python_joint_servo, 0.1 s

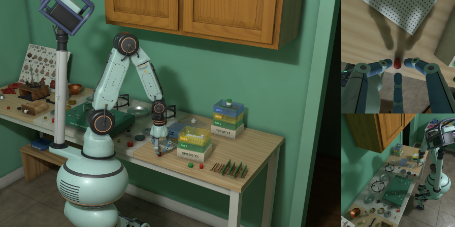R joints 37 9 144 19 19 49, 203 -174 34, 1 0 -100, -23 -97 0, 30, tips 0 -23 146, 20 11 147, -20 11 146. Torso joints 212. Base. Camera -1435 -1264 1116, 77 48 -41, 53 -85 0
arm.servo_j([0.647, 0.163, 2.515, 0.337, 0.333, 0.847])
arm.gripper.move(0.030)
arm.move_thumb(0.000, -0.023, 0.146)
arm.move_index(0.020, 0.011, 0.147)
arm.move_middle(-0.020, 0.011, 0.146)
torso.move(0.212)
base.move(0.000, 0.000, 0.000)

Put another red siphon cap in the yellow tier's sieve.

arm.servo_j([0.643, 0.195, 2.517, 0.365, 0.300, 0.822])
arm.gripper.move(0.020)
arm.move_thumb(0.000, -0.019, 0.146)
arm.move_index(0.015, 0.008, 0.147)
arm.move_middle(-0.016, 0.009, 0.146)
